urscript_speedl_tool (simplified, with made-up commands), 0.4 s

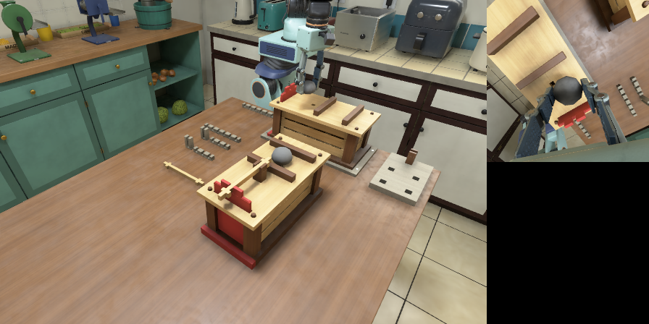R 215 392 950, 0 100 1, -85 0 -53, 54. Base. Camera 625, 0 60 80, 100 0 0

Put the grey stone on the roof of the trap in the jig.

speedl(in_tool([0.158, -0.131, 0.050, -0.01, 0.00, 0.04]), a=5)
rq_move(174)
set_base([0.000, 0.000, 0.000])
